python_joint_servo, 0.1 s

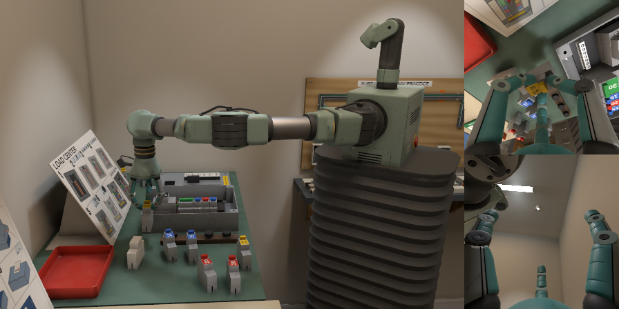R joints -19 20 -11 136 -151 -78 -24, 205 -202 345, -1 15 99, 90 -43 7, 142, tips 0 -82 147, 71 41 147, -71 41 147. L joints 95 56 -102 60 -115 101 -80, 549 523 122, 1 0 -100, 62 -79 0, 22, tips 0 18 145, 17 -10 145, -17 -9 145. Torso joints 387. Base. Camera -259 1302 604, 52 -80 -29, -84 -55 1
right.servo_j([-0.338, 0.356, -0.183, 2.375, -2.632, -1.354, -0.417])
right.gripper.move(0.142)
right.move_thumb(0.000, -0.082, 0.147)
right.move_index(0.071, 0.041, 0.147)
right.move_middle(-0.071, 0.041, 0.147)
left.servo_j([1.657, 0.985, -1.782, 1.043, -2.008, 1.766, -1.403])
left.gripper.move(0.022)
left.move_thumb(0.000, 0.018, 0.145)
left.move_index(0.017, -0.010, 0.145)
left.move_middle(-0.017, -0.009, 0.145)
torso.move(0.387)
base.move(0.000, 0.000, 0.000)

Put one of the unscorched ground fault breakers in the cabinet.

left.servo_j([1.766, 1.031, -1.768, 1.209, -2.068, 1.895, -1.045])
left.gripper.move(0.007)
left.move_thumb(0.000, 0.009, 0.141)
left.move_index(0.001, -0.001, 0.136)
left.move_middle(-0.001, -0.002, 0.137)
